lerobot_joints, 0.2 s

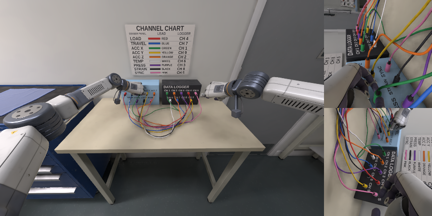R joints 122 59 -115 106 72 -38 -21, 649 -268 154, 67 -32 -66, 44 90 1, 11, tips 18 28 106, 17 66 108, 6 43 74, -10 40 66, -21 40 59. L joints 93 27 -89 51 119 -41 -96, 816 153 95, 74 1 -67, -1 100 0, 2, tips 19 -34 106, 19 -58 108, 7 -44 63, -10 -42 57, -21 -41 51. Torso joints 551. Base. Head 0 34. Camera 137 0 432, 83 0 -55, 0 -100 0
{"right_j1.pos": 121.9, "right_j2.pos": 59.1, "right_j3.pos": -114.8, "right_j4.pos": 105.9, "right_j5.pos": 72.4, "right_j6.pos": -38.0, "right_j7.pos": -20.8, "right_grip.pos": 12, "right_thumb_x.pos": 17.7, "right_thumb_y.pos": 28.5, "right_thumb_z.pos": 106.3, "right_index_x.pos": 17.4, "right_index_y.pos": 65.8, "right_index_z.pos": 107.8, "right_middle_x.pos": 6.4, "right_middle_y.pos": 43.3, "right_middle_z.pos": 74.3, "right_ring_x.pos": -10.0, "right_ring_y.pos": 40.2, "right_ring_z.pos": 65.7, "right_little_x.pos": -21.2, "right_little_y.pos": 39.5, "right_little_z.pos": 59.4, "left_j1.pos": 92.9, "left_j2.pos": 27.4, "left_j3.pos": -89.4, "left_j4.pos": 50.5, "left_j5.pos": 119.4, "left_j6.pos": -41.1, "left_j7.pos": -95.8, "left_grip.pos": 2, "left_thumb_x.pos": 19.5, "left_thumb_y.pos": -33.8, "left_thumb_z.pos": 105.6, "left_index_x.pos": 18.7, "left_index_y.pos": -58.1, "left_index_z.pos": 107.6, "left_middle_x.pos": 6.8, "left_middle_y.pos": -44.1, "left_middle_z.pos": 63.5, "left_ring_x.pos": -9.6, "left_ring_y.pos": -41.5, "left_ring_z.pos": 56.9, "left_little_x.pos": -21.4, "left_little_y.pos": -41.2, "left_little_z.pos": 51.3, "t1.pos": 551.0, "forward.pos": 0.0, "left.pos": 0.0, "turn_left.pos": 0.0, "pan.pos": 0.0, "tilt.pos": 33.7}

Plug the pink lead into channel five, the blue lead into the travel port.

{"right_j1.pos": 121.7, "right_j2.pos": 58.7, "right_j3.pos": -114.8, "right_j4.pos": 105.4, "right_j5.pos": 72.5, "right_j6.pos": -37.8, "right_j7.pos": -21.0, "right_grip.pos": 12, "right_thumb_x.pos": 17.9, "right_thumb_y.pos": 28.0, "right_thumb_z.pos": 105.9, "right_index_x.pos": 16.9, "right_index_y.pos": 65.6, "right_index_z.pos": 107.6, "right_middle_x.pos": 6.4, "right_middle_y.pos": 43.4, "right_middle_z.pos": 74.6, "right_ring_x.pos": -10.1, "right_ring_y.pos": 40.1, "right_ring_z.pos": 65.7, "right_little_x.pos": -20.9, "right_little_y.pos": 39.6, "right_little_z.pos": 59.4, "left_j1.pos": 92.3, "left_j2.pos": 25.7, "left_j3.pos": -88.4, "left_j4.pos": 46.7, "left_j5.pos": 120.1, "left_j6.pos": -42.1, "left_j7.pos": -98.1, "left_grip.pos": 0, "left_thumb_x.pos": 19.5, "left_thumb_y.pos": -50.8, "left_thumb_z.pos": 96.6, "left_index_x.pos": 22.3, "left_index_y.pos": -40.2, "left_index_z.pos": 95.6, "left_middle_x.pos": 6.8, "left_middle_y.pos": -44.4, "left_middle_z.pos": 62.7, "left_ring_x.pos": -10.5, "left_ring_y.pos": -42.2, "left_ring_z.pos": 56.6, "left_little_x.pos": -21.1, "left_little_y.pos": -41.5, "left_little_z.pos": 50.9, "t1.pos": 551.0, "forward.pos": 0.0, "left.pos": -0.2, "turn_left.pos": 0.0, "pan.pos": 0.2, "tilt.pos": 33.8}
